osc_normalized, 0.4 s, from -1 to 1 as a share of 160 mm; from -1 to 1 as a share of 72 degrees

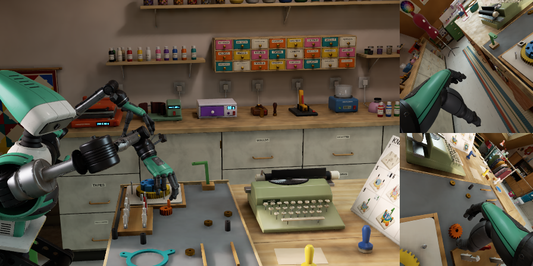R 524 -21 85, 1 0 -100, 71 -71 0, 56, tips 15 12 124, 23 83 125, 6 83 125, -10 40 66, -21 39 59. L 418 431 200, 0 -1 -100, -100 0 0, 96, tips 15 12 123, 21 -106 124, 4 -106 125, -13 -107 122, -28 -104 102. Base. Camera 527 -1713 701, 7 97 -23, 100 -8 -2

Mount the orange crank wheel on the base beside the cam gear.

[0.003, -0.010, -0.041, 0.000, -0.001, -0.006, -0.17, 0.000, 0.000, 0.000, 0.000, 0.000, 0.000, 0.000, 0.000, 0.000, 0.000, 0.000, 0.000, 0.000, 0.000, 0.000, 0.000, 0.000, 0.000, 0.000, 0.000, 0.000, -1.00, 0.000, 0.000, 0.000, 0.000, 0.000, 0.000, 0.000, 0.000, 0.000, 0.000, 0.000, 0.000, 0.000, 0.000, 0.000, 0.000, 0.000, 0.000]
